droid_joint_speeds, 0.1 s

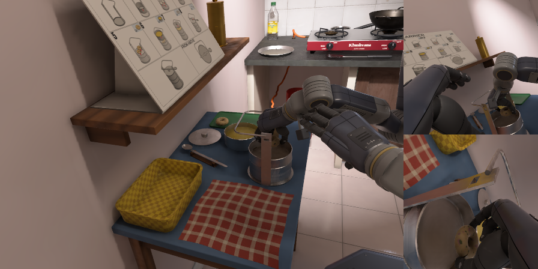R joints -69 26 33 94 -51 -86 11, 463 -21 102, 6 -42 -91, 99 11 2, 33, tips 15 13 124, 15 79 125, 7 43 68, -10 41 60, -21 40 55. L joints 36 1 30 125 103 -115 -36, 295 213 271, 35 -69 -64, -59 37 -72, 96, tips 15 12 123, 21 -106 124, 4 -106 125, -13 -107 122, -28 -104 102. Torso joints 586. Base. Camera 316 755 590, 39 -78 -50, -92 -39 -10

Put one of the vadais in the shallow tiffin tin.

[-0.01, -0.11, 0.00, -0.09, 0.04, 0.11, 0.15, 0.81, 0.000, 0.000, 0.000, 0.000, 0.000, 0.000, 0.000, 0.000, 0.000, 0.000, 0.000, 0.000, 0.000, 0.000, 0.000, 0.00, 0.00, 0.00, 0.00, 0.00, 0.00, 0.00, 0.00, 0.000, 0.000, 0.000, 0.000, 0.000, 0.000, 0.000, 0.000, 0.000, 0.000, 0.000, 0.000, 0.000, 0.000, 0.000, 0.000, 0.000, 0.000, 0.00]
